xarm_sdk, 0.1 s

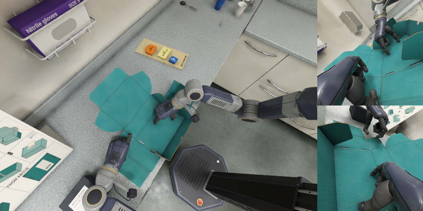R 472 -16 17, -6 5 -100, 64 77 0, 52, tips 16 1 125, 15 92 126, 6 43 74, -10 40 66, -21 39 59. L 540 176 43, 15 -43 -89, -26 85 -45, 31, tips 16 -15 107, 16 -78 107, 6 -44 74, -10 -40 66, -22 -39 60. Base. Camera 410 200 694, 18 -37 -91, -83 -55 6
right.set_servo_cartesian([471.9, -16.4, 16.6, -180.0, -4.8, 140.2])
right.set_gripper_position(463)
right.move_thumb(15.6, 0.5, 124.9)
right.move_index(14.6, 92.2, 125.8)
right.move_middle(5.9, 43.5, 74.1)
right.move_ring(-9.8, 40.4, 65.8)
right.move_little(-21.4, 39.2, 59.2)
left.set_servo_cartesian([539.8, 175.7, 42.8, -153.2, 1.0, -162.3])
left.set_gripper_position(272)
left.move_thumb(16.3, -15.3, 107.1)
left.move_index(15.8, -78.4, 107.5)
left.move_middle(6.3, -43.7, 74.3)
left.move_ring(-9.9, -40.2, 66.2)
left.move_little(-21.6, -39.2, 59.9)
base.move(0.0, 0.0, 0.0)

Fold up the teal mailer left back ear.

right.set_servo_cartesian([471.6, -19.0, 4.9, -180.1, -4.9, 140.7])
right.set_gripper_position(164)
right.move_thumb(16.6, 29.5, 122.9)
right.move_index(16.6, 64.2, 123.8)
right.move_middle(5.9, 43.5, 71.1)
right.move_ring(-9.8, 40.4, 62.7)
right.move_little(-21.4, 39.1, 57.2)
left.set_servo_cartesian([578.9, 185.6, 31.3, -149.3, 2.2, -163.2])
left.set_gripper_position(267)
left.move_thumb(16.4, -15.2, 107.1)
left.move_index(15.7, -78.4, 107.4)
left.move_middle(6.1, -43.6, 75.1)
left.move_ring(-9.9, -40.2, 66.1)
left.move_little(-21.4, -39.3, 60.1)
